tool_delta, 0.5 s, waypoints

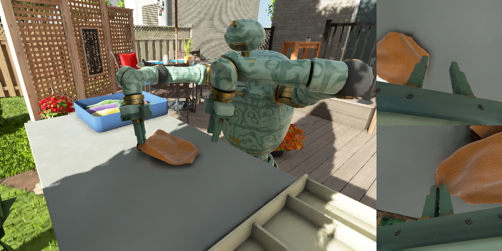R -158 339 669, 17 93 -31, 44 21 87, 4. L 80 292 622, -13 99 11, 17 13 -98, 40. Base. Camera 1232, 0 39 92, 100 -1 0

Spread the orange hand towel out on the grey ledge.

R472507411511500504499 L508509468502477535500 B500500500
